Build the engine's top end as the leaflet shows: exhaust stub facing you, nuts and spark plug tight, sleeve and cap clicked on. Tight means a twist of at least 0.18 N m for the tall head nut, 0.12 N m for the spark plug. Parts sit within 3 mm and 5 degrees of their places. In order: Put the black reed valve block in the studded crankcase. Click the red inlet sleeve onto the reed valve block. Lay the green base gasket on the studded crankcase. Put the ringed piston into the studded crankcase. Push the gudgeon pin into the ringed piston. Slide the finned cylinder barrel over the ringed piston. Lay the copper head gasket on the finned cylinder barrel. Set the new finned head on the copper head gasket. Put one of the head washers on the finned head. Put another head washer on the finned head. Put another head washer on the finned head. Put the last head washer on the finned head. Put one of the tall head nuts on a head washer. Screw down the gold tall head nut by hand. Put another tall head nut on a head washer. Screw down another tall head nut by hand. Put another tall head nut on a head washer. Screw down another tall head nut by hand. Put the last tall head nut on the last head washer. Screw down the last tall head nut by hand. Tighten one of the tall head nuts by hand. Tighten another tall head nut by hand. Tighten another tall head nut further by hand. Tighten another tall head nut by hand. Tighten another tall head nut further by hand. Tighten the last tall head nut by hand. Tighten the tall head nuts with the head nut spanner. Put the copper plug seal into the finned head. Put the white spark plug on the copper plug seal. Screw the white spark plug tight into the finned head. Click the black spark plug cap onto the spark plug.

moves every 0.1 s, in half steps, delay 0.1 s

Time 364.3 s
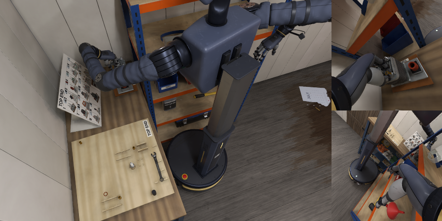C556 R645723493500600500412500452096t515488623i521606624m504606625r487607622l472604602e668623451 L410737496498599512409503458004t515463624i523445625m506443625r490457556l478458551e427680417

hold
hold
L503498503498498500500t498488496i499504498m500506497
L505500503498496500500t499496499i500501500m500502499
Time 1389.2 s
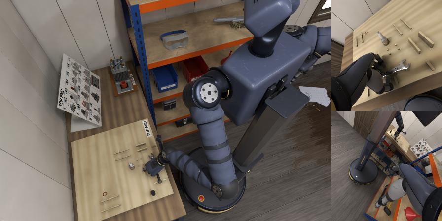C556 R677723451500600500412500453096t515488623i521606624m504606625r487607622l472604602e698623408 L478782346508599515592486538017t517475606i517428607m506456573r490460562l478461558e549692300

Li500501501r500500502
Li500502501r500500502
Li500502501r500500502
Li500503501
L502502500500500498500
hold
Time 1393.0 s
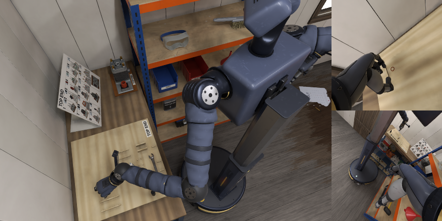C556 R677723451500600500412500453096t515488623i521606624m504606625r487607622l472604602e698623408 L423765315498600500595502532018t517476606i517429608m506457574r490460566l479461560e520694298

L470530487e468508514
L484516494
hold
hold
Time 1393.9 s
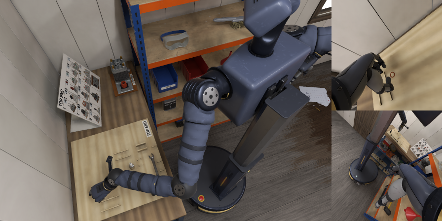C556 R677723450500600500412500453096t515488623i521606624m504606625r487607622l472604602e698623408 L416772312498600500595502532018t517476606i517429608m506457574r490460566l479461560e513695301

hold
L500514498
L497528497
L496534499500500498500
L496534499
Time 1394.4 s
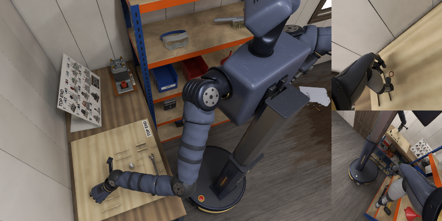C556 R677723450500600500412500453096t515488623i521606624m504606625r487607622l472604602e698623408 L415776311498600500595502532018t517476606i517429608m506457574r490460566l479461560e512696302

L498530499
L500524500
L500512500
hold
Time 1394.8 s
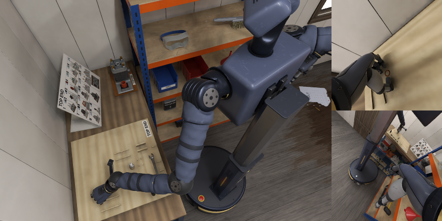C556 R677723450500600500412500453096t515488623i521606624m504606625r487607622l472604602e698623408 L415782311499600499595501532018t517476606i517429608m506457574r490460566l479461560e510699305

hold
hold
hold
hold
L500502500
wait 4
L500502500
hold
Li499500500
hold
hold
L502504500
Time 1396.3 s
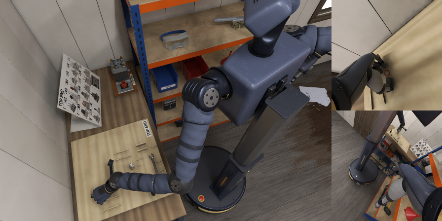C556 R677723451500600500412500453096t515488623i521606624m504606625r487607622l472604602e698623408 L415782311499600499595501532018t517476606i517430608m506457574r490460566l479461560e510699306

Lt499501500
hold
L500504500
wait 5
Lt501495500i501505500
hold
hold
L500506500i500504501
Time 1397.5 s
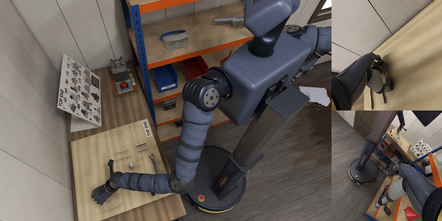C556 R677723451500600500412500453096t515488623i521606624m504606625r487607622l472604602e698623408 L415782311499600499595501532014t517474606i518433607m506457574r490460566l479461560e510699306

Li500504501
L500504500t500498501i500504501
Lt500497500i500505500
Lt500496500i500505500
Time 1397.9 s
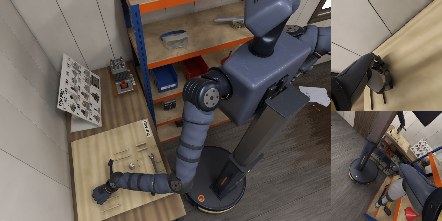C556 R677723451500600500412500453096t515488623i521606624m504606625r487607622l472604602e698623408 L415782311499600499595502532009t517472606i518437608m506457574r490460566l479461560e510699306

Lt500496500i500505500
Lt500499499i500501499
Lt501498498i501503498m500500497r500500497l500500498
hold
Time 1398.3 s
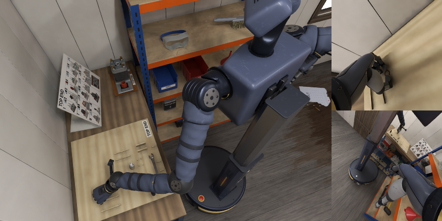C556 R677723451500600500412500453096t515488623i521606624m504606625r487607622l472604602e698623408 L415782311498600499595502532007t517470606i518439608m506457574r490460566l479461560e510699306

Lt501497499i501504499m500500497r500500497l501500497
L500500500t500497499m500500497r500500497
Lm500500497r500500497l501499497
L500498498
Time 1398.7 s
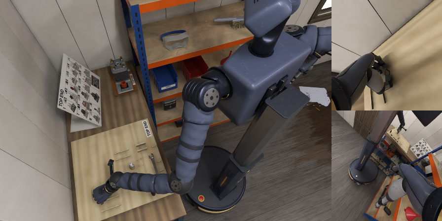C556 R677723451500600500412500453096t515488623i521606624m504606625r487607622l472604602e698623408 L415782311499600499595501532007t518469607i518439608m506457569r490460562l479461556e510699306

L500494498m500499498r500499498l500499498
L500488500
L500484500
L500488500
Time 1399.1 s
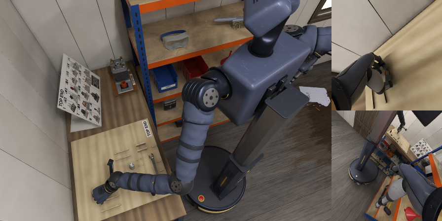C556 R677723450500600500412500453096t515488623i521606624m504606625r487607622l472604602e698623408 L415780311499600499595501532007t518469607i518438608m506456567r490459559l479460554e511699305

hold
hold
hold
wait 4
L499474506
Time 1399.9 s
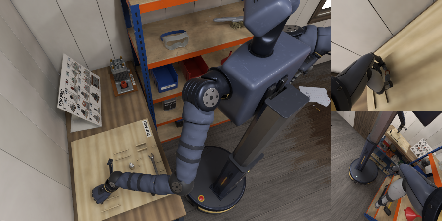C556 R677723450500600500412500453096t515488623i521606624m504606625r487607622l472604602e698623408 L415779311499600499595501532007t518469607i518438608m506456567r490459559l479460554e511698304

L499450515
L502436524500502500500
L506434534
L509438545500508500500
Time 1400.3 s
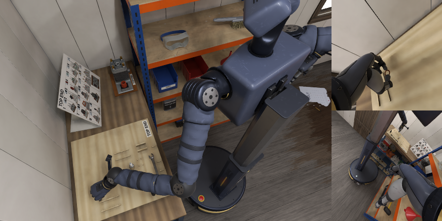C556 R677723450500600500412500453096t515488623i521606624m504606625r487607622l472604602e698623408 L415770314499600499595502532007t518469607i518438608m506456567r490459559l479460554e513696301

L511448555500516500500
L513456563500520500500e498480484
L514460567500520500500
L514462567500520500500
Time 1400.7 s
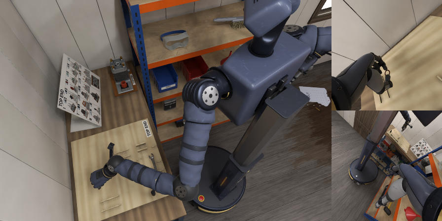C556 R677723451500600500412500453096t515488623i521606624m504606625r487607622l472604602e698623408 L417758325498600499597502522007t518469607i518438608m506456567r490459559l479460554e514692298

L514464567502518500500
L516464566502518500500
L515464564500518500500
L513470554500516500500
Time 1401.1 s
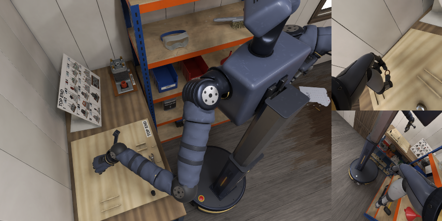C556 R677723450500600500412500453096t515488623i521606624m504606625r487607622l472604602e698623408 L420750340498600500600502509007t518469607i518438608m506456567r490459559l479460554e512691297

L508476543500512500500
L504486524
L500494508501502498500
L500500500
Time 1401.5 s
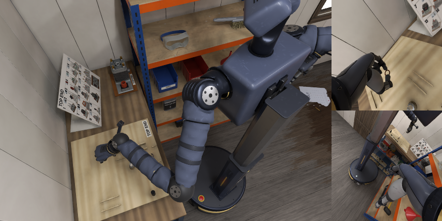C556 R677723451500600500412500453096t515488623i521606624m504606625r487607622l472604602e698623408 L422745349497600499600503500007t518469607i518438608m506456567r490459559l479460554e510690297

hold
hold
hold
B503500500
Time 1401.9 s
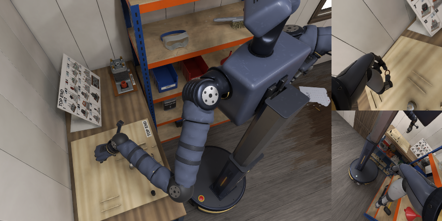C556 R677723450500600500412500453096t515488623i521606624m504606625r487607622l472604602e698623408 L422745349498600500600502500007t518469607i518438608m506456567r490459559l479460554e509690297

B514500500
B528500500
B541500500
L493504512498500500500 B551500501
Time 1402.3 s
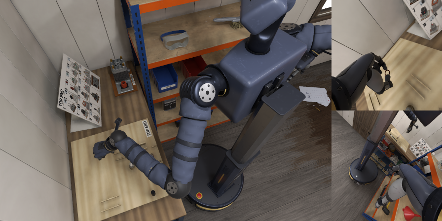C556 R673723456499600500412500453096t515488623i521606624m504606625r487607622l472604602e695623413 L419745355498600501600502500007t518469607i518438608m506456567r490459559l479460554e506690302

B557500501
B559500501
B556500500
B550500500
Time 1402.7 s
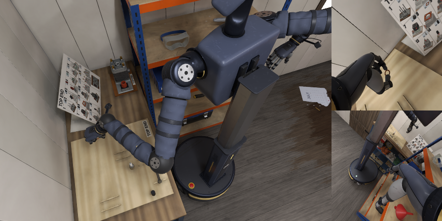C556 R657723478500600500412500453096t515488623i521606624m504606625r487607622l472604602e681623432 L403745376498600500600502500007t518469607i518438608m506456567r490459559l479460554e493690321

B540500500
B528500500
B513500500
Lt499498499i501505497m500500499r499499499
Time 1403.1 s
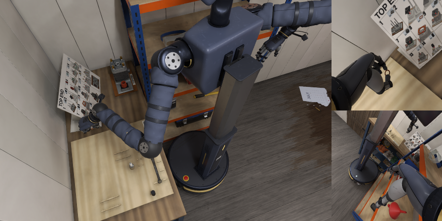C556 R648723491500600499412500453096t515488623i521606624m504606625r487607622l472604602e671623447 L394745389498600499600502500007t518469607i518438608m506456567r490459559l479460554e482690336

hold
hold
hold
hold
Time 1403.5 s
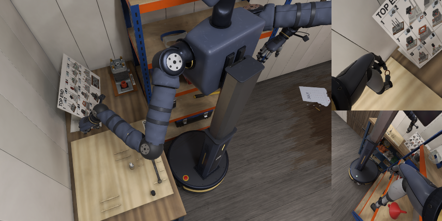C556 R649723489500600500412500453096t515488623i521606624m504606625r487607622l472604602e670623447 L395745387498600500600502500007t517470607i519439608m506456566r490458559l479460554e482690336

hold
hold
hold
L501498498t500498498i500504498
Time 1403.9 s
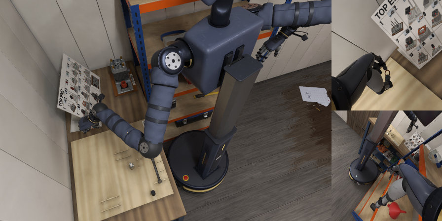C556 R648723490500600500412500453096t515488623i521606624m504606625r487607622l472604602e670623447 L394745388498600500600502500007t517470607i519439608m506456566r490458559l479460554e482690336

L500500502i500504499m500500501r500500501
L507498521500508500500
L516492543500520500500t499499499l500500501
L525490564498524500500m500500501r500500501
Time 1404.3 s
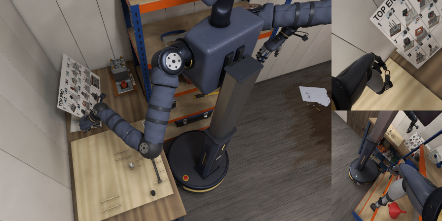C556 R648723490500600500412500453096t515488623i521606624m504606625r487607622l472604602e670623447 L396745391498600500600502496007t517469607i518439608m506456567r490459560l479460554e482690336

L531494579498524500500
L527494588500524500500
L522494593500524498500e456506523
L518494594500524498500e449506528
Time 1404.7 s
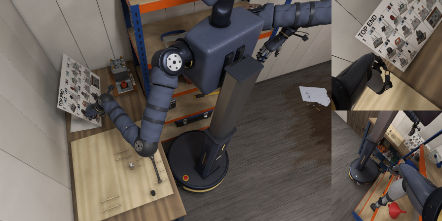C556 R649723490500600500412500453096t515488623i521606624m504606625r487607622l472604602e670623447 L401743409497600499597502477007t517470607i518439608m506456568r490459560l478460555e477691339

L516492593498526500500e448508533
L512488594498528500500e445506538
L509486592500528500500e443504544
L507484593500528500500t500498498e444502548
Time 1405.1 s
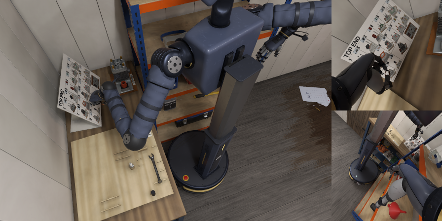C556 R648723490500600500412500453096t515488623i521606624m504606625r487607622l472604602e670623447 L404741429497600498591502458007t517470607i518439608m506456568r490459560l478460555e465692346

L505484593500530500500
L502482594500532500500i501505497m500500499r500500499l500500499
L502482594500532500500
L501482592500532502500
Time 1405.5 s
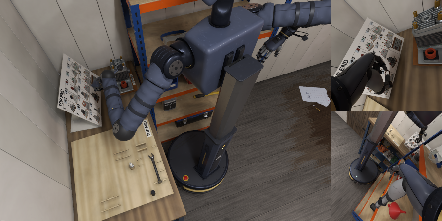C556 R648723490500600500412500453096t515488623i521606624m504606625r487607622l472604602e670623447 L405738450497600498579501439007t517470607i518439608m506456567r490459560l478460554e453693357

L503482592500532502500
L507482593500534502500
L508482595500534502500
L512486594500532500500
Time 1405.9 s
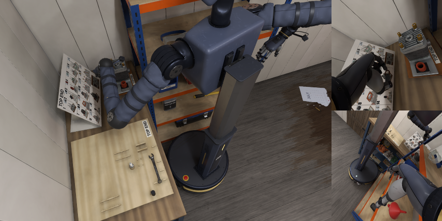C556 R648723490500600500412500453096t515488623i521606624m504606625r487607622l472604602e670623447 L405734470494600498561502421007t517470607i518439608m506456567r490459559l478460554e444694372

L514488593500530500500
L518492592500528502500
L523494591500526502500
L525498582500524502500
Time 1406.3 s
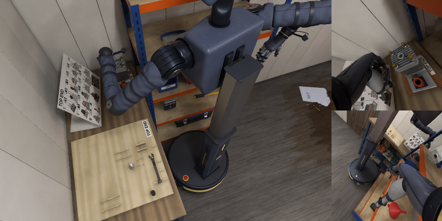C556 R648723490500600500412500453096t515488623i521606624m504606625r487607622l472604602e670623447 L408732490494600499542501409007t517470607i518439608m506456567r490459559l478460554e440696390

L525500572500520500500
L524506558502516500500
L518510543502512501500
L512508524
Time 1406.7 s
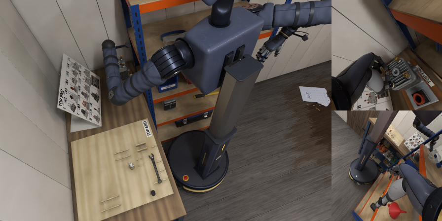C556 R648723490500600500412500453096t515488623i521606624m504606625r487607622l472604602e670623447 L413732505493600499529501404007t517470607i518439608m506456567r490459559l478460554e440697404

hold
hold
hold
hold
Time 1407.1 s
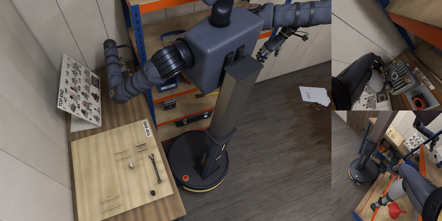C556 R648723490500600500412500453096t515488623i521606624m504606625r487607622l472604602e670623447 L414733507493600500527502404007t517470607i518439608m506456567r490459559l478460554e441697407

hold
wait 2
L502510500
L502520500
L503526497500502498500
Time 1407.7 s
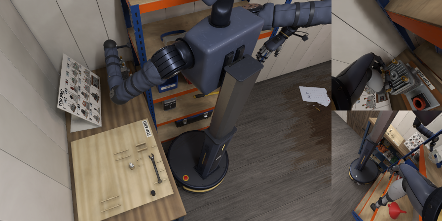C556 R648723490500600500412500453096t515488623i521606624m504606625r487607622l472604602e670623447 L414734507493600500528502404007t517470607i518439608m506456567r490459559l478460554e441697407

L501526498
L502524500
L500518500
L500510500
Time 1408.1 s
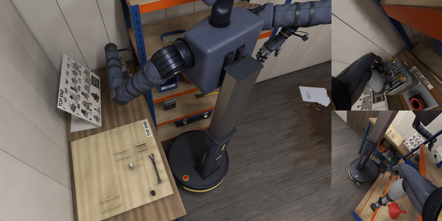C556 R648723490500600500412500453096t515488623i521606624m504606625r487607622l472604602e670623447 L415740507493600500527502404007t517470607i518439608m506456567r490459559l478460554e442699407

hold
L500500500
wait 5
L500502500
L500504500
L500506500498498500500
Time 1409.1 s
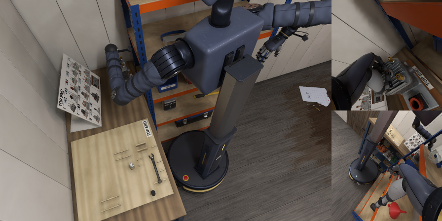C556 R648723490500600500412500453096t515488623i521606624m504606625r487607622l472604602e670623447 L415741507493600500527502404007t517470607i518439608m506456567r490459559l478460554e443699406

L500504500
L500502500
hold
hold
hold
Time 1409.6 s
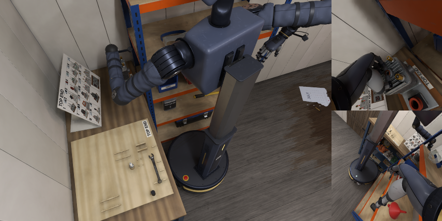C556 R648723490500600500412500453096t515488623i521606624m504606625r487607622l472604602e670623447 L415742507493600499528501404007t517470607i518439608m506456567r490459559l478460554e443699407

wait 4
L500502500
hold
hold
hold
Lt500499499i500502499
Lt500501500i500501500
Lt500502500i500498500
